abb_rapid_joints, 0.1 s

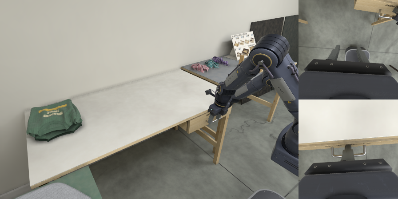R joints -39 94 -45 69 62 11 -19, 643 -15 769, 52 -1 -86, -1 -100 0, 0. L joints 20 29 13 116 -48 29 30, 446 257 947, 21 -5 -98, -1 -100 5, 54. Torso joints 592. Base. Camera -93 1018 1589, 74 -46 -50, -54 -84 -3
T_ROB_R: MoveAbsJ [-39.2,93.8,-45.0,69.5,61.8,10.5,-18.6], vmax, fine, tool0;
T_ROB_R: g_MoveTo 0.0;
T_ROB_L: MoveAbsJ [19.9,28.9,13.4,116.1,-48.0,29.1,30.2], vmax, fine, tool0;
T_ROB_L: g_MoveTo 54.2;
Set_torso [591.9];
Set_base [0.0,0.0,0.0];

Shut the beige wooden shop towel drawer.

T_ROB_R: MoveAbsJ [-39.1,94.6,-46.3,67.8,61.7,11.1,-17.5], vmax, fine, tool0;
T_ROB_R: g_MoveTo 0.1;
Set_base [0.0,0.1,0.0];
